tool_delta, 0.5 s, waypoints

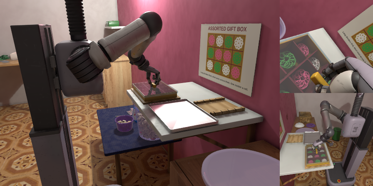R 63 325 1093, 4 100 0, 96 -4 29, 9, tips 13 27 104, 19 49 105, 6 48 105, -8 36 47. Base. Camera 382, -1 32 95, 100 4 0

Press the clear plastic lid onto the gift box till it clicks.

R500499512502500500491t501515495i500493497m499493497r500500500 B500500500
